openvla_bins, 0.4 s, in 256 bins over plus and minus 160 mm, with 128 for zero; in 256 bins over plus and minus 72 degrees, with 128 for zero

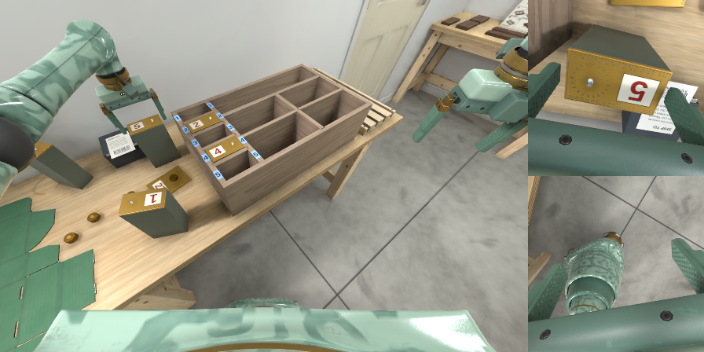R 372 -72 375, -1 58 81, 98 18 -11, 110. L -375 -167 587, 1 59 81, -83 46 -32, 110. Base. Head 0 54. Camera 547, 0 -58 -81

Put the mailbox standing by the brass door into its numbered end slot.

128 128 128 128 128 128 255 128 134 135 128 128 128 255 128 128 128 128 128
